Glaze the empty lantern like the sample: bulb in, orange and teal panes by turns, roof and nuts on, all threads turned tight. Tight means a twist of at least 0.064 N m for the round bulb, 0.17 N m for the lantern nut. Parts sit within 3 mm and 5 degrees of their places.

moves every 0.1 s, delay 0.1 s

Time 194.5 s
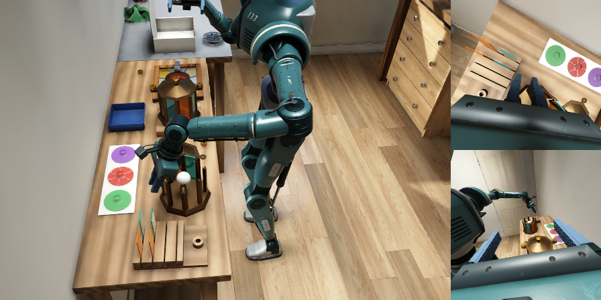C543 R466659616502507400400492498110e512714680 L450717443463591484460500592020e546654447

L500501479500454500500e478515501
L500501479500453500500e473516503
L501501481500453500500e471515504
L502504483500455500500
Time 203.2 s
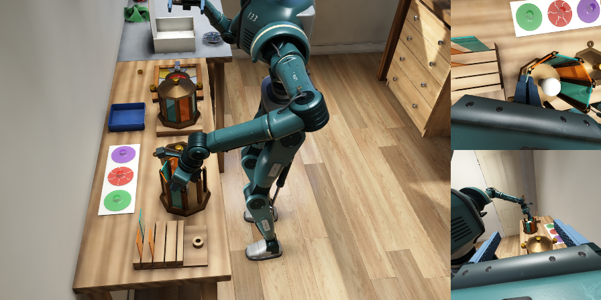C543 R466660616502506400400492498110e511715680 L464729454462592511529500596003e554649448

hold
hold
hold
hold
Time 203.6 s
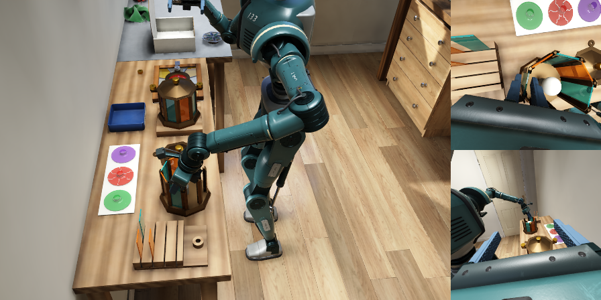C543 R466660616502506400400492498110e511715680 L464729454462592511529500596020e554649448

hold
hold
hold
L500489500
L500478499500499500500
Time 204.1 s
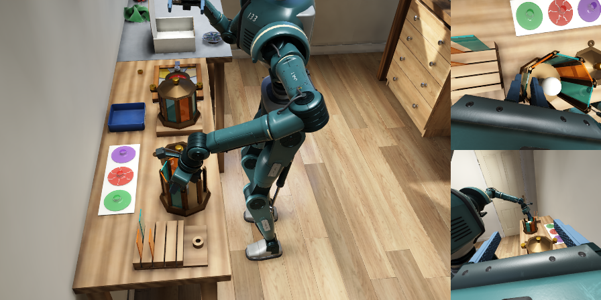C543 R466659616502507400400492498110e511715680 L464729454462592511529500596020e554649448

L497470494500493500500e509497501
L495471487500485500500
L492481477500473500500
L490493469500463500500
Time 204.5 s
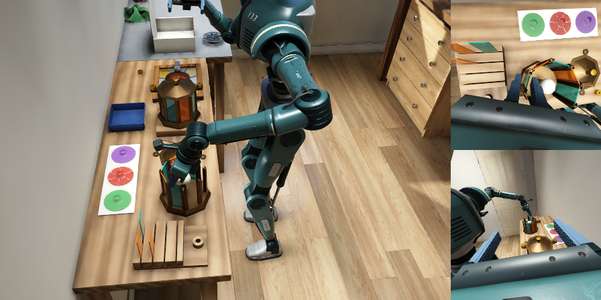C543 R466659616502506400400492498110e512714680 L463718451461592507519500598020e557648448

L489500466500458500500
L489500464499456500500
L490501464499456500500
L491501464500456500500
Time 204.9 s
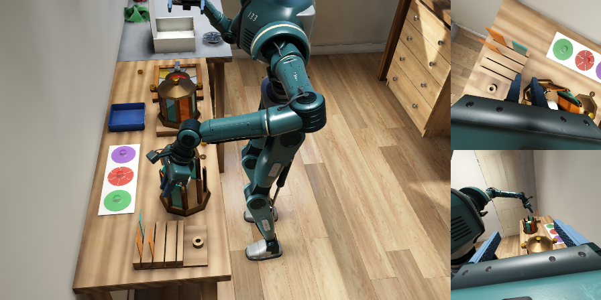C543 R466660616502507400400492498110e512714680 L459717437463592484462501593020e552650448

L491501465500456501500
L491500465500456501500
L492501466499456501500
L493502467499457500500
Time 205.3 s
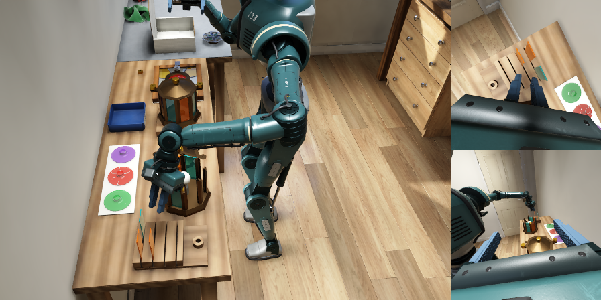C543 R466659616502507400400492498110e512714680 L455717423479591465415501552020e541658448

L494506473500462500500e462515508
L495511480500470501500
L497513488499483501500
L499514495499494500500
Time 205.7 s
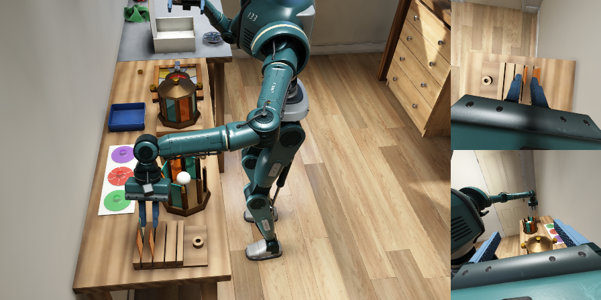C543 R466660616502507400400492498110e512714680 L452719411500591458400500500020e526665451

L500508498
hold
L500500500
hold
hold
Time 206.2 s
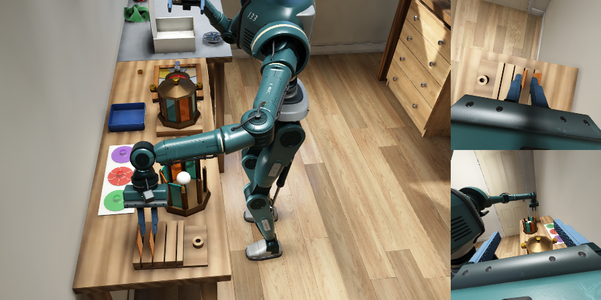C543 R466660616502507400400492498110e512714680 L452722410502591458400500495020e524666451

L500509499
L500518498501499500500
L500520498
L500516497
